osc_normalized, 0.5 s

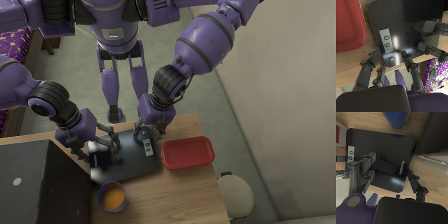R 572 -68 46, 25 28 -93, 9 -96 -26, 97. L 524 81 49, 8 -32 -95, 11 -94 32, 57. Camera 830 75 664, -52 14 -84, 18 98 5

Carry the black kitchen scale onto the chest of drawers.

[-0.001, 0.000, -0.105, 0.000, 0.000, 0.001, -0.48, -0.001, 0.002, -0.105, 0.000, 0.000, 0.001, 0.14]
